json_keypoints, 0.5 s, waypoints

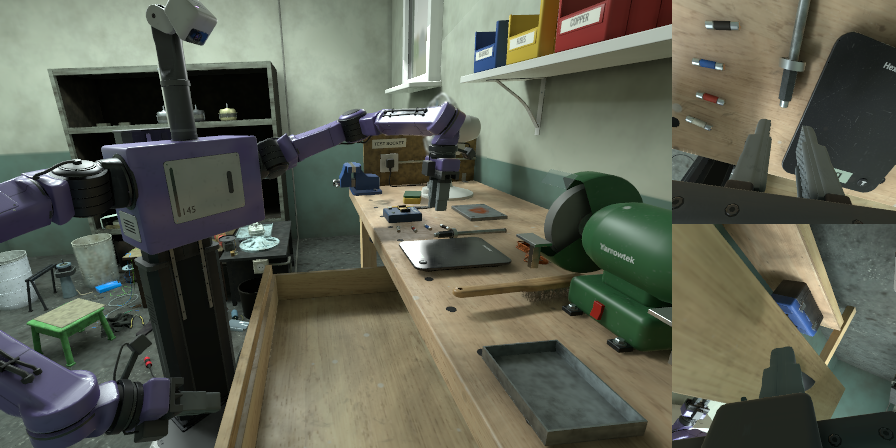R 450 -231 43, 15 84 -52, -72 -27 -64, 0. L 552 402 262, -4 -5 -100, 81 -59 0, 26. Camera 933 -440 501, -63 72 -30, 76 65 -4
{"right": {"points": [432.7, -332.0, 105.5, 457.5, -228.5, 49.1, 443.0, -234.0, 36.4]}, "left": {"points": [556.1, 408.1, 382.0, 570.5, 387.9, 262.4, 533.1, 415.5, 262.2]}}

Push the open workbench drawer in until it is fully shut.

{"right": {"points": [462.2, -302.5, 105.6, 487.0, -199.1, 49.1, 472.5, -204.5, 36.4]}, "left": {"points": [556.1, 408.1, 381.8, 570.5, 388.0, 262.1, 533.1, 415.5, 262.0]}}
